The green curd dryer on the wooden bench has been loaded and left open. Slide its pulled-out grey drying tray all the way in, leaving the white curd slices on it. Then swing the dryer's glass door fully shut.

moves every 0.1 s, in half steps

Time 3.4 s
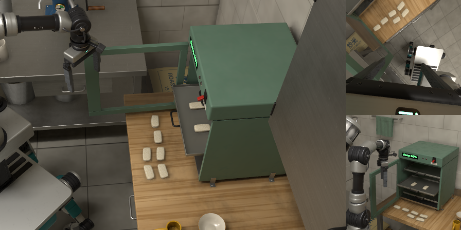C551 R443825551500600500440500420128e363746517

R500500500500500500460
R506504499500498500460
R518510498500498500460
R540524497500492498460
R566540496500486496460
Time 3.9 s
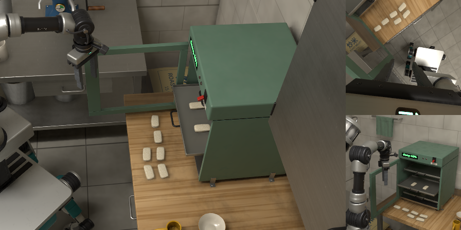C551 R446827551500600500441500419065e365747517

R588556495499478492460
R604566494497472490460
R612570493497466488475
R616572494497460488500
R618574492496458486500
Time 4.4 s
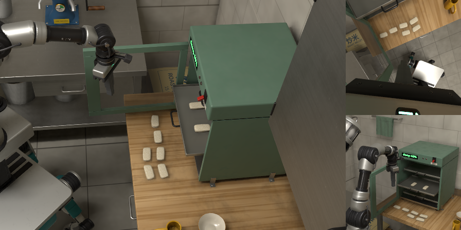C551 R470842550507600499463501407000e382751521

R616574494498456486500
R616572494498456486500
R618572492498456486500
R618572494498458484500
R618574494496460484500
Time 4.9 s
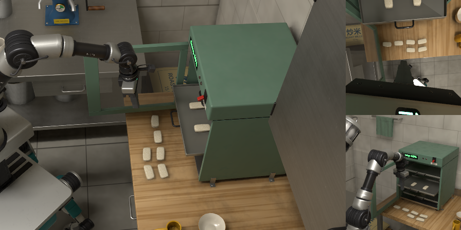C551 R495858548516599501495502400000e402761522

R614576496498464486500
R612578495499468488500
R602576496499476492500
R589572499499486494500
R569560502
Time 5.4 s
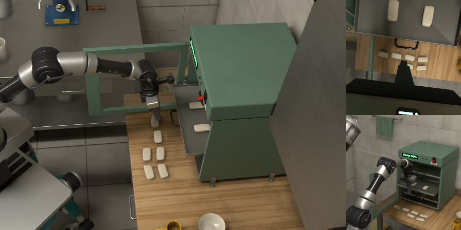C551 R517874547521598503514500401000e420778522

R547544502
R525526503
R510512501
hold
hold
hold
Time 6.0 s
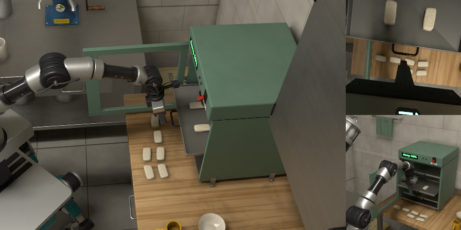C551 R522879547522597503514500401000e425785523

R510500503
R521500506
R533502506500500498500
R543502507501500494500
R559504509502500484500
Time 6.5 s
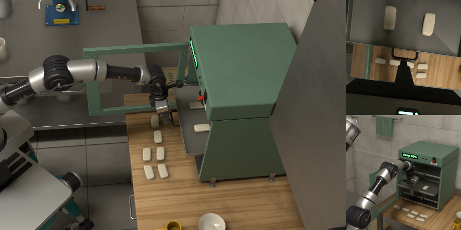C551 R525879548523597503514500401000e427789524

R576504511505500471500
R588504514505500461500
R592502515507500457500
R592502515505500457500
R584500512505500461500
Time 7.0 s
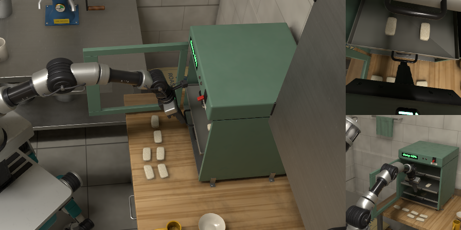C551 R545880551547588507514500401000e429793525

R568500510504500469500
R549500506504500479500
R531500504501500488500
R518498502
R510498501
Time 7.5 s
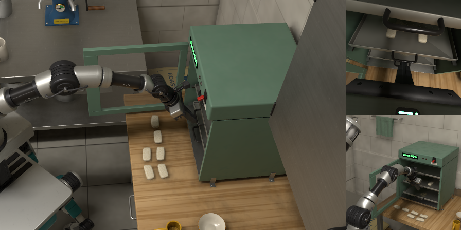C551 R555880552559580508514500401000e431797526

R508498501
R506500501
R506500501
R506500501
R506500501
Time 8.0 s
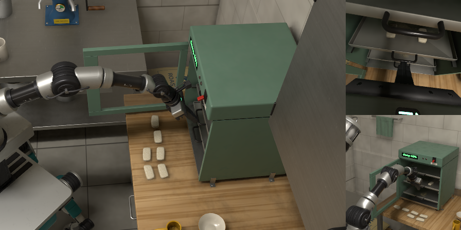C551 R556880553560580508514500401000e432798526

hold
hold
hold
R492492499
R477484497
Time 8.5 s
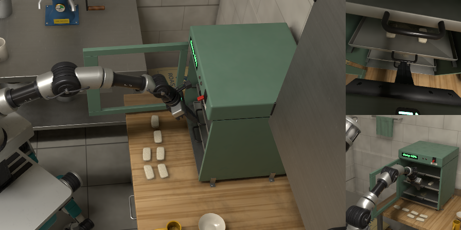C551 R556880553560580508514500401000e432798526

R447468492500500502500
R418456492500500504500
R399440494499500506500
R387430499499500510500
R389420511497500512500
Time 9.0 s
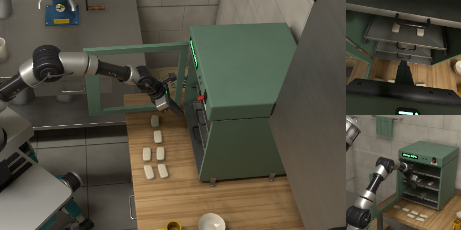C551 R540870552558581508514500401000e420779525

R392414521498500514500
R401406534498500516500
R409402543498500518500
R415400550498500518500
R416398554496498519500
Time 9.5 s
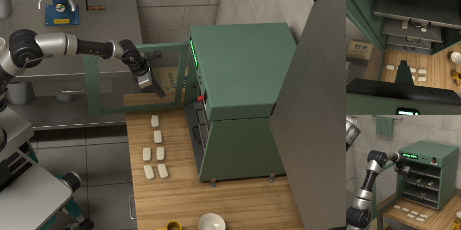C551 R517847560548587507514500401000e404764525

R418398554496500517500
R418398556498500516500
R420396556498500516500
R420396556498500516500
R420396556498500514500
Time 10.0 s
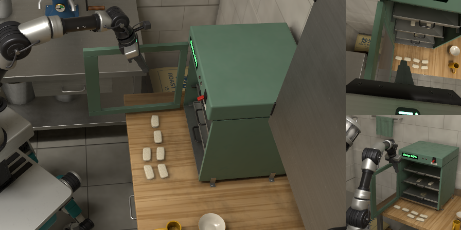C551 R499825571538592505514500401000e394758528

R418400558497500512500
R422406568499500510500
R425420582499500508500
R433440597
R442464606
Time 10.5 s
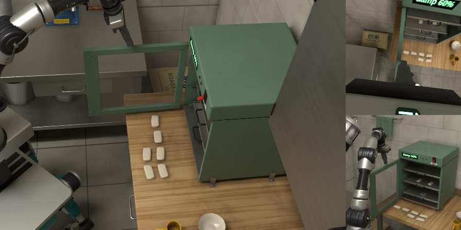C551 R483807588533594505514500401000e390757533

R459496596
R473524578
R483554546
R491570523
R497566504
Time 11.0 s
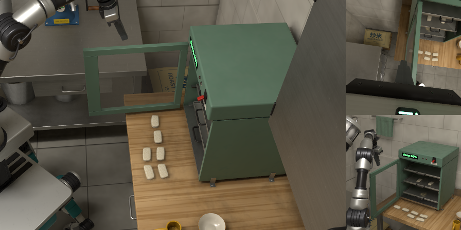C551 R478815601532595504514500401000e391759540

R500550500
R500528498
hold
hold
hold
R503500488
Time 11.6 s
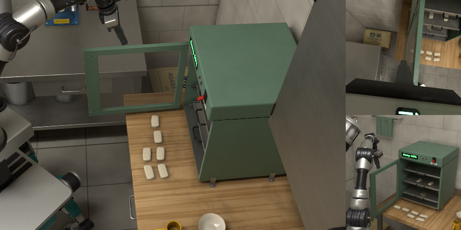C551 R478820601532595505514500401000e390759539

R503500475
R506500463
R507500455
R511500442
R518500429
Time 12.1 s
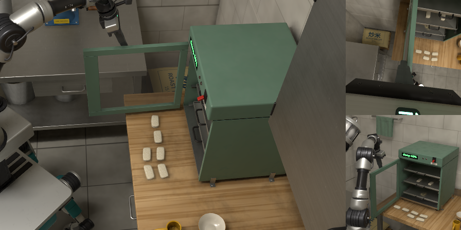C551 R479820593532595505514500401000e388756535

R526500412499500494500
R533500403501500490500
R542498398502500486500
R550498397502500486500
R558500400502500484500
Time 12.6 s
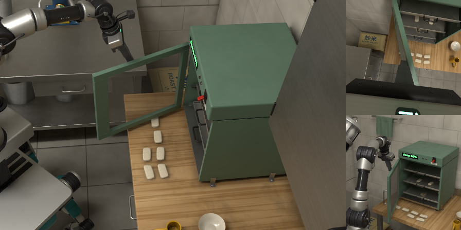C551 R487820573539592506514500401000e383752525

R567500405502500484500
R576500410502500484500
R582500416502500486500
R589500423500500484500
R596500430500502484500
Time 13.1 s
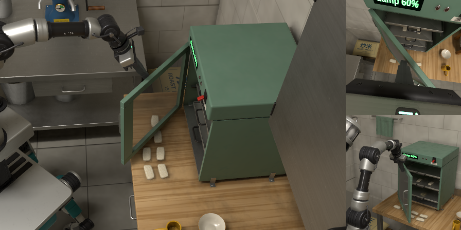C551 R503820554549587508515500401000e385753520

R599500440502502484500
R601500450502500486500
R596500460502500486500
R589500471502500486500
R580500478501500488500
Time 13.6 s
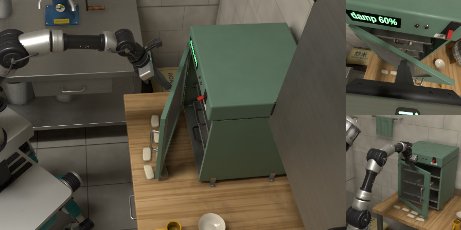C551 R524821543558581509514500401000e398758518

R573498483501500490500
R565498488501500490500
R560500493
R552500498501500492500
R546500500501500494500
